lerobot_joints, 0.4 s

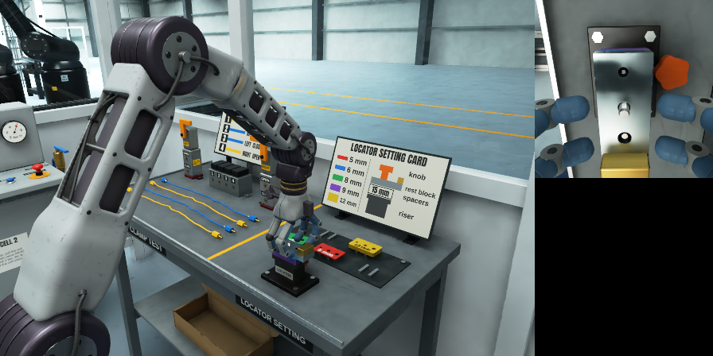R joints -5 28 102 0 51 4, 831 45 93, -1 0 -100, 100 1 -1, 48, tips 18 -32 131, 18 32 130, -18 32 131, -18 -32 131. Torso joints 398. Base. Camera 195 -536 588, 65 68 -34, 71 -70 -3
{"j1.pos": -4.7, "j2.pos": 27.8, "j3.pos": 101.9, "j4.pos": 0.1, "j5.pos": 50.6, "j6.pos": 4.2, "grip.pos": 38, "thumb_x.pos": 18.2, "thumb_y.pos": -31.9, "thumb_z.pos": 131.0, "index_x.pos": 18.4, "index_y.pos": 32.0, "index_z.pos": 130.3, "middle_x.pos": -18.4, "middle_y.pos": 31.8, "middle_z.pos": 130.6, "ring_x.pos": -18.4, "ring_y.pos": -31.9, "ring_z.pos": 130.8, "t1.pos": 397.9, "forward.pos": 0.0, "left.pos": 0.0, "turn_left.pos": 0.0}

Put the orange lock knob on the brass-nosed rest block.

{"j1.pos": -4.9, "j2.pos": 26.0, "j3.pos": 98.5, "j4.pos": 0.1, "j5.pos": 55.9, "j6.pos": 13.9, "grip.pos": 31, "thumb_x.pos": 18.1, "thumb_y.pos": -27.9, "thumb_z.pos": 131.0, "index_x.pos": 18.4, "index_y.pos": 27.0, "index_z.pos": 130.3, "middle_x.pos": -18.4, "middle_y.pos": 26.8, "middle_z.pos": 130.5, "ring_x.pos": -18.4, "ring_y.pos": -26.9, "ring_z.pos": 130.8, "t1.pos": 397.9, "forward.pos": -0.1, "left.pos": 0.0, "turn_left.pos": 0.0}
